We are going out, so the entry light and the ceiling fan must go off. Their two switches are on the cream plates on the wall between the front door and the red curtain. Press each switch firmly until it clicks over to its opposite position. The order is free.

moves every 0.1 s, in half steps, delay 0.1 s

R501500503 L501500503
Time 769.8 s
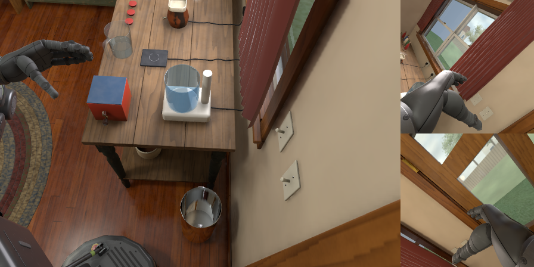C562 R499603232544505589590495456096t515488623i521606624m504606625r487607622l472604602e476647140 L440623349591509459458510410096t515512623i521394624m504394625r487393622l472396602e358690372

Lt507496501i500497499m500499500
Lt537474501i501491496m500491499r500496499
Lt558443487i503475486m500478495r499487495l497496497
Lt551418467i505469479m500461482r497472485l494491493
Lt512411453i505470475m500464479r496469480l490484486
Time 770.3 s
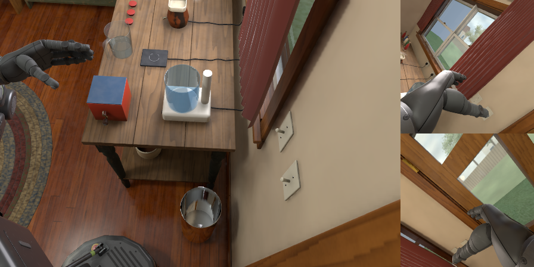C562 R499603232544505589590495456096t515488623i521606624m504606625r487607622l472604602e476647140 L440623349591509459458510410090t551490624i522386621m504384624r487388620l471395602e358690372

Lt487437463i503485485m501480487r496478484l491484485
Lt479467480i501496496m501493493r498491492l494492492
Lt488490495i499501502m500501500l497497497
Lt495505505i493524518m499526515r500512509l499501500
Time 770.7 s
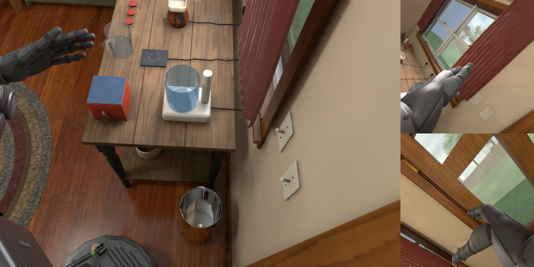C562 R499603232544505589590495456096t515488623i521606624m504606625r487607622l472604602e476647140 L440623349591509459458510410032t563402577i526360601m505350606r483358601l462381591e358690372

Lt492521512i490558527m499572516r502555520l502523512
Lt482535511i492580521m501598482r506592495l510563506
Lt471544501i497566507m503577455r507584461l515575477
Lt472537493m502536455r504547448l513554458
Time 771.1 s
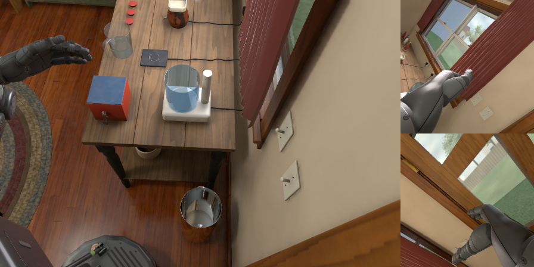C562 R499603232544505589590495456096t515488623i521606624m504606625r487607622l472604602e476647140 L440623349591509459458510410000t551417588i516412628m504421620r486413620l465409605e358690372

R503498503 Lt482523494i501512498l508518463
Lt490511497m500501494l503501483
Lt496503497i500503499m500500498r500500496l501499494
L517504500506500502500t497502498i500504499r500500498
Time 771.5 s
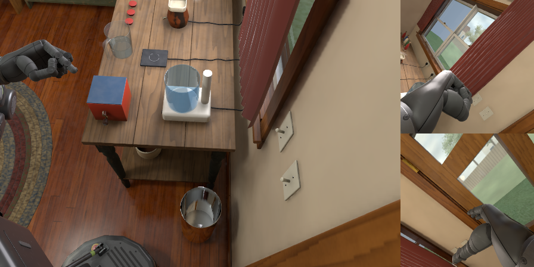C562 R499603232544505589590495456096t515488623i521606624m504606625r487607622l472604602e476647140 L440623349591509459458510410000t524454582i517448626m506457576r490460568l478461562e358690372

L541512497514500503500i500503499
L570522495524500504500
R504500501 L591532494534500506500
L603536491538500507500
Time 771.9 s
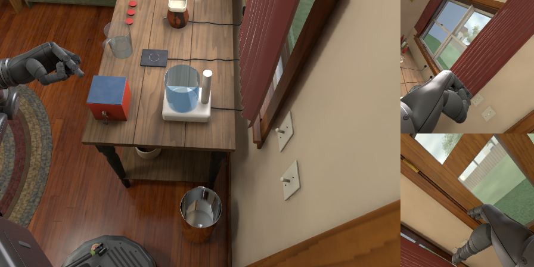C562 R499603232544505589590495456096t515488623i521606624m504606625r487607622l472604602e476647140 L446625348591514460458516411000t521456580i517452625m506456575r490460566l478461560e362691373

L605538490540500508500
L605536490540500508500
L603536489542500508500
L603536491541500510500
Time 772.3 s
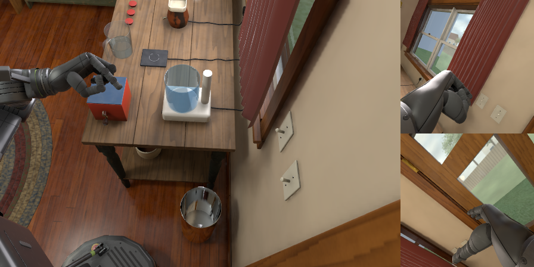C562 R499603232544505589590495456096t515488623i521606624m504606625r487607622l472604602e476647140 L465633346590528465457536418000t521456580i517452625m506456575r490460566l478461560e374692373

L601534491539500509500
L600534493539500509500
L598534492540500508500
L596534491539500509500
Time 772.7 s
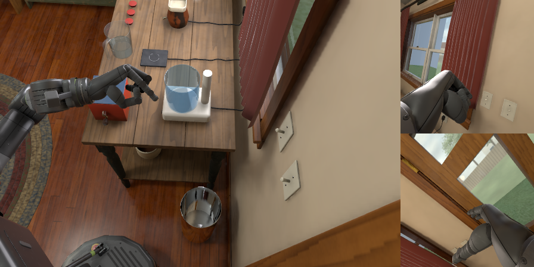C562 R499603232544505589590495456096t515488623i521606624m504606625r487607622l472604602e476647140 L484640344587542474453554430000t521456580i517452625m506456575r490460566l478461560e386691371

L594534491539500509500
L594532491539500509500
L592532492539500509500
L590530491539500509500
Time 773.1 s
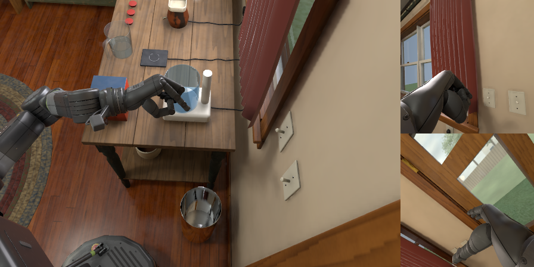C562 R499603232544505589590495456096t515488623i521606624m504606625r487607622l472604602e476647140 L503647343584552486449567446000t521456580i517452625m506456575r490460566l478461560e397688368

L588530491539500509500e560484474
L588530491539500509500e560482472
L588528491538500511500e559478470
L586528492538500511500
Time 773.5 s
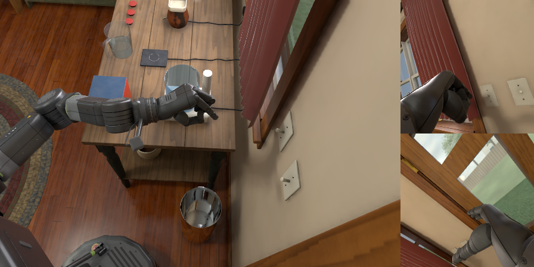C562 R499603232544505589590495456096t515488623i521606624m504606625r487607622l472604602e476647140 L520653341580560500444575465000t521456580i517452625m506456575r490460566l478461560e408685364

L584526489538500511500
L582528489540500512500
L581526488540500514500
L574522490536500513500
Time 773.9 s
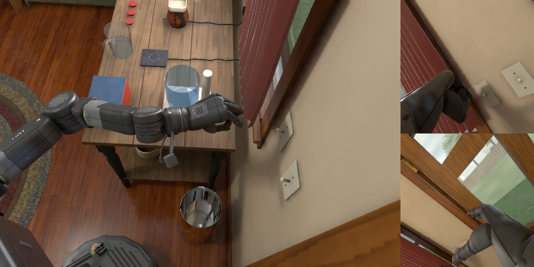C562 R500603232544505589590495456096t515488623i521606624m504606625r487607622l472604602e476647140 L534658339576564514439577482000t521456580i517452625m506456575r490460566l478461560e419679358

L565520491530500511500
L549516494525500509500
L535510495517500506500
L520504498509500503500
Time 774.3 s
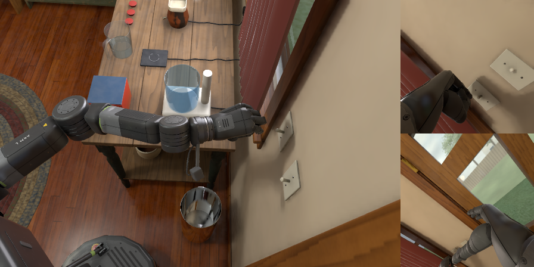C562 R500603232544505589590495456096t515488623i521606624m504606625r487607622l472604602e476647140 L549664337570565530432573501000t521456580i517452625m506456575r490460566l478461560e428674350

L509502499506500502500
L502500501
hold
hold
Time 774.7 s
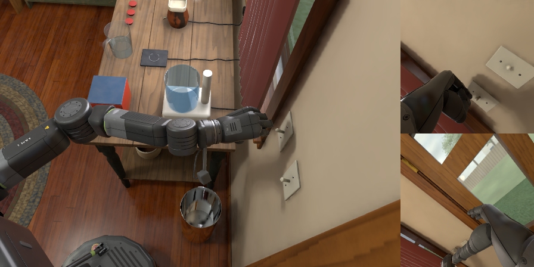C562 R499603232544505589590495456096t515488623i521606624m504606625r487607622l472604602e476647140 L552664337569564533430572505000t521456580i517452625m506456575r490460566l478461560e430672348

hold
hold
hold
L497498503
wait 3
L524498523
L548500540499500497500e523472470
L556506541e526464462
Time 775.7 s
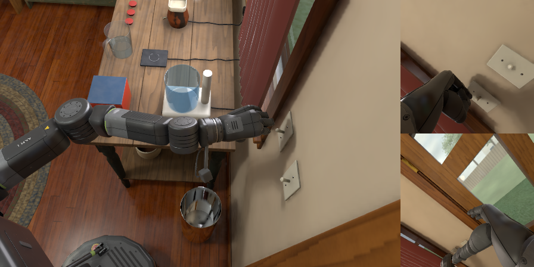C562 R499603232544505589590495456096t515488623i521606624m504606625r487607622l472604602e476647140 L554664339569565533430572505000t521456580i517452625m506456575r490460566l478461560e430672347

L544512526e527470465
L526520511e517488476
L511526504e508502488
L501526503e505508498
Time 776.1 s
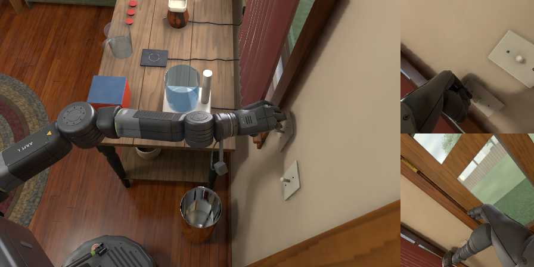C562 R500603232544505589590495456096t515488623i521606624m504606625r487607622l472604602e476647140 L562668343569564533431572505000t521456580i517452625m506456575r490460566l478461560e435667341

L497530501e497512503
L497534503i500502499e496514505
L499536502i500502499e497512503
L501528503i501507498e500510500
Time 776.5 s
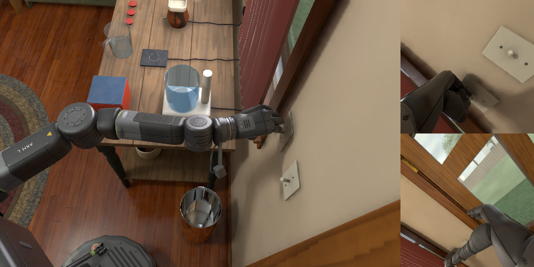C562 R499603232544505589590495456096t515488623i521606624m504606625r487607622l472604602e476647140 L562672343570564533432573505000t521456580i517449625m506456575r490460566l478461560e435668342

hold
Li501505499
Li501503499
Li501504499
L498502499497502501500
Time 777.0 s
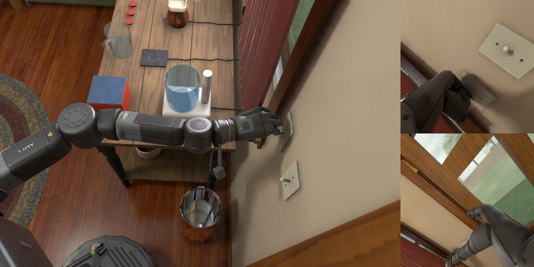C562 R499603232544505589590495456096t515488623i521606624m504606625r487607622l472604602e476647140 L562674343570564533432573505000t521456580i517450625m506456575r490460566l478461560e434669342

L489498496496504501500
L476488485490508499500i501505498
L460476469484510497500
L455464453479514495500i499500500
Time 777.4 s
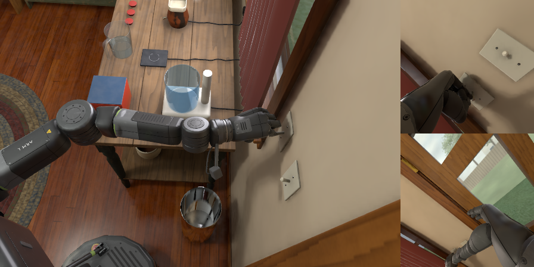C562 R500603232544505589590495456096t515488623i521606624m504606625r487607622l472604602e476647140 L560673341571565528432573504000t521456580i518455624m506456575r490460566l478461560e433669344

L459460435473518493500i499499500
L472464422470518494500
L486470413470518494500i500497501
L499476413473518493500i500498501
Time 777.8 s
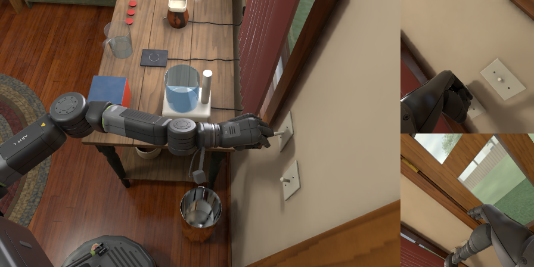C562 R499603232544505589590495456096t515488623i521606624m504606625r487607622l472604602e476647140 L553667328576565509435576498000t521456580i518455623m506456575r490460566l478461560e428669350

L505482419477516494500
L509490438482512496500i500499500
L507494456488508498500
L507498475492504497500
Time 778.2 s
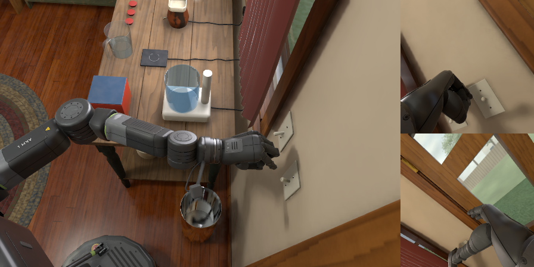C562 R500603232544505589590495456096t515488623i521606624m504606625r487607622l472604602e476647140 L554664314578563494437578494000t521456580i518453624m506456575r490460566l478461560e431671347

L501498490496502499500i499498501
L501500498i499498501
hold
hold
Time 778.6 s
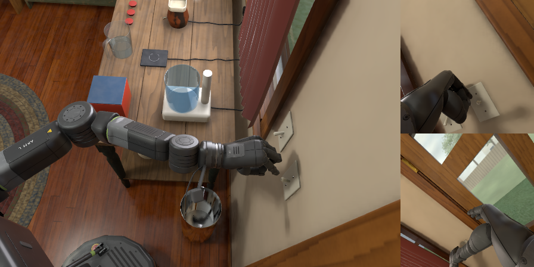C562 R499603232544505589590495456096t515488623i521606624m504606625r487607622l472604602e476647140 L555664310578562490438578492000t521456580i517453624m506456575r490460566l478461560e432672345

L515502495
L529506489e521484471
L536512487e525480466
L530516493e520486473
L517524500e514504484
